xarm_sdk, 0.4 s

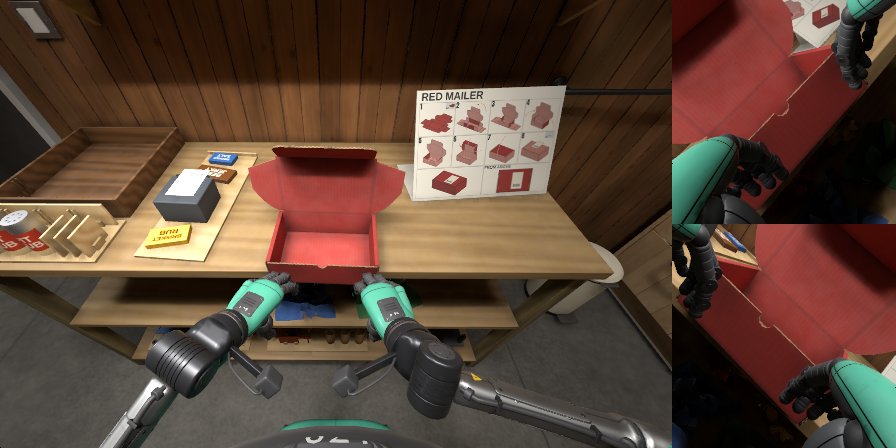R 328 -62 898, 30 7 -95, 92 23 31, 72, tips 15 3 125, 21 90 126, 4 90 125, -12 91 122, -28 92 108. L 331 107 897, 27 -12 -96, -88 38 -29, 72, tips 14 -3 125, 21 -90 126, 4 -90 126, -13 -91 122, -28 -91 109. Base. Head 0 45. Camera 96 0 1402, 68 0 -73, 0 -100 0
right.set_servo_cartesian([328.2, -61.9, 898.1, 161.9, 0.1, 104.2])
right.set_gripper_position(639)
right.move_thumb(14.8, 3.0, 124.8)
right.move_index(20.7, 90.2, 125.6)
right.move_middle(3.8, 90.2, 125.2)
right.move_ring(-12.3, 90.9, 121.9)
right.move_little(-27.6, 92.4, 108.0)
left.set_servo_cartesian([330.5, 107.0, 897.2, -163.1, 0.1, -113.5])
left.set_gripper_position(640)
left.move_thumb(14.5, -3.0, 124.7)
left.move_index(20.9, -90.1, 125.6)
left.move_middle(4.3, -90.5, 125.9)
left.move_ring(-12.5, -90.6, 121.8)
left.move_little(-27.5, -91.1, 108.6)
base.move(0.0, 0.0, 0.0)
head.move(-0.1, 45.0)

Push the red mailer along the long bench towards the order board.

right.set_servo_cartesian([381.8, -66.1, 892.0, 162.7, -0.2, 105.2])
right.set_gripper_position(640)
right.move_thumb(14.8, 3.1, 124.8)
right.move_index(20.7, 89.9, 125.5)
right.move_ring(-12.3, 91.0, 121.9)
right.move_little(-27.8, 91.8, 108.8)
left.set_servo_cartesian([387.3, 106.8, 894.3, -163.0, 0.4, -110.1])
left.set_gripper_position(643)
left.move_index(21.4, -90.1, 125.1)
left.move_middle(4.3, -90.4, 125.9)
left.move_ring(-12.5, -90.2, 121.9)
left.move_little(-27.6, -91.9, 108.5)
base.move(-0.1, -0.1, 0.0)
head.move(-0.2, 45.0)
